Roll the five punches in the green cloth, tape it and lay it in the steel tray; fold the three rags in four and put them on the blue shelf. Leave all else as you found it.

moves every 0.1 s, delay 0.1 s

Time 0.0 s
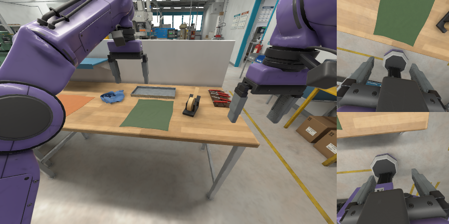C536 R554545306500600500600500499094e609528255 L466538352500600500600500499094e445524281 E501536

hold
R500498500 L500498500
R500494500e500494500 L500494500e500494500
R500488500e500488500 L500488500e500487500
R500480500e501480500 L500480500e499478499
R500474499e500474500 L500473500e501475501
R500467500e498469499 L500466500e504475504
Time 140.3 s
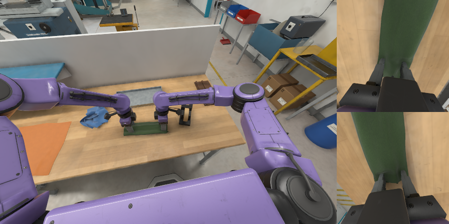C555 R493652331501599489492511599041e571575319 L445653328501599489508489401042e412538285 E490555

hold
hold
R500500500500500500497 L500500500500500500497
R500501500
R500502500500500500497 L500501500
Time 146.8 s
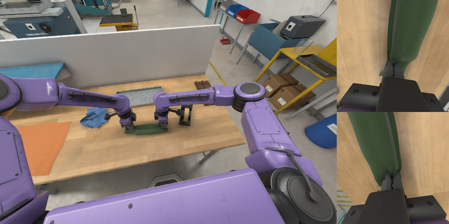C555 R493651331501600493492507599008e572574319 L445651327501600494508494401005e412536284 E490555

R500489500507500500500 L500490499507500501490
R500489501508500501500 L499489501508499501500
R500489502509499501500 L499489501509499501500
R500489503511498501500 L500489501510499501500
R500489504512498501500 L500488501511499501500
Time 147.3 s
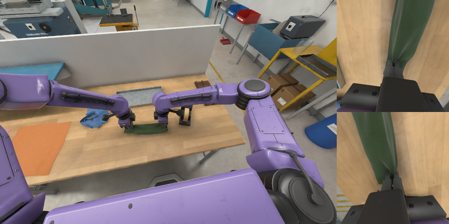C555 R493648332500600504491496600008e573570319 L445648328500600504509504400004e414529280 E490555

R499489505512498501500e505493499 L500488502512498501500
R499489505512498501500e505493499 L500488502512498501500
R499490505510498501500e504495499 L499490501510498501500
R499492504508499501500e503495499 L499492501508499501500
Re501498500 L499495500e511490496
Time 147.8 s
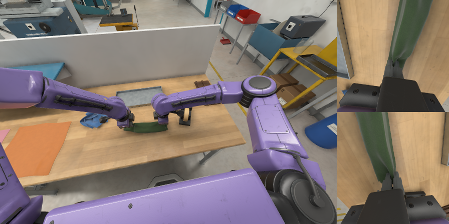C555 R492643333498598518489482598008e574567319 L444643328498598518511518402004e420521276 E490555

Le506494499
R500499500 L500498500
hold
hold
R500498501501499500500 L500499501502499500500
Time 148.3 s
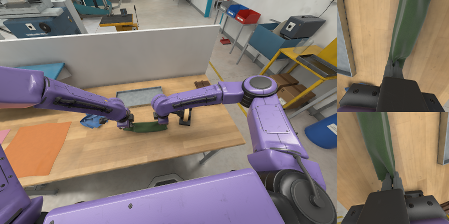C555 R492643334498598520489480597008e575567319 L444643328498598520511520403004e422521276 E490555

R499496503502499500500 L500498503503499500500
R499494506504499500500 L499498505504499500500
R499492508505499500500 L499497507505499501500
R499492510505499500500 L499497508505499501500
R498492511506499501500 L499497509506499501500
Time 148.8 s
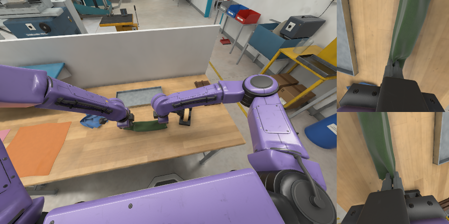C555 R492641336497597524488475596008e574566319 L444643330497597525512525404004e426519275 E490555

R498494512505498501500 L498498509505498501500
R498495513505498501500 L498498510505498500500
R498497514505498501500 L498499510505498500500
R498498514505498501500 L498499510505498501500
R497499514505498501500e501504500 L498499510505498501500
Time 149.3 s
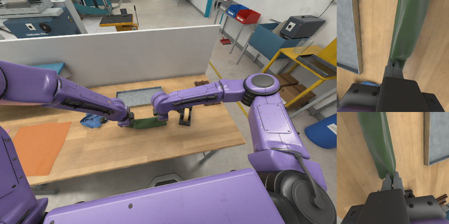C555 R491639341495595531485468594008e575565318 L444643334495595531515532406004e432518276 E490555

R498500514504498501500e501504500 L498499510505498501500
R498500514504498501500e501504500 L498499510504498501500
R498500513504498500500e498504501 L498500510504498501500
R498500511504498500500 L498500508504498500500e518501503
R498500509 L499500506e515501502
